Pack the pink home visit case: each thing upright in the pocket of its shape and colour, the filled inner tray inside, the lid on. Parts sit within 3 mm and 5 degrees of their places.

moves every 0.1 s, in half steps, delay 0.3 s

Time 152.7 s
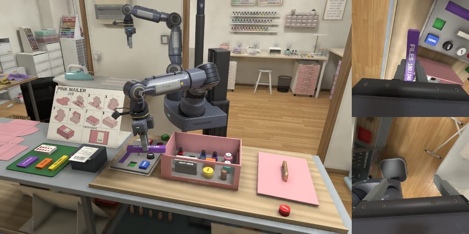C524 R423558688500600500474500597110e498517699 L469623460513599500500500600021e530561498

L473512548500462502500
L475520547500462500500
L473526548502462500500
L473528546500464500500e484500501
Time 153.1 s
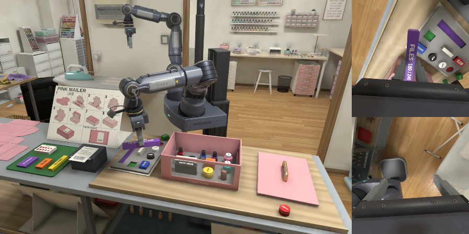C524 R423558688500600500474500597110e499517699 L463624470512599503472501596021e528559499

L473530548500462500500e484498503
L473528548500462502500
L473530546500462502500
L473530546500462500500
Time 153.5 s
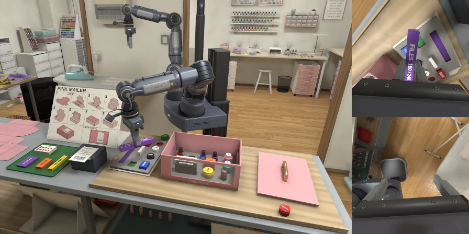C524 R423558688500600500474500597110e499517699 L457630480511599506446501584021e525559499

L475530547500462500500
L473530548500464502500e487522491
L473530546500464502500e487528489
L473530544502462500500
